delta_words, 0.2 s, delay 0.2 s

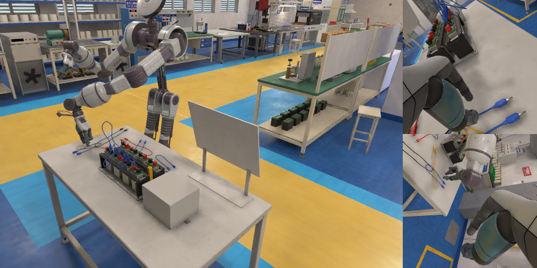R -983 535 1956, -53 76 -37, 57 0 -82, 8, tips 21 38 153, 23 79 155, 9 54 93. L -708 852 1572, 2 100 -2, -79 2 61, 9, tips 21 -37 153, 23 -79 155, 8 -54 93. Base. Camera 920, 1 44 90, 100 -3 0

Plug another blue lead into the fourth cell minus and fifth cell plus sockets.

R right 0 close 1t500500500i500501500m500500500 L left 21 down 16 near 26 cw 1 close 1t500499500i499500500m500500500
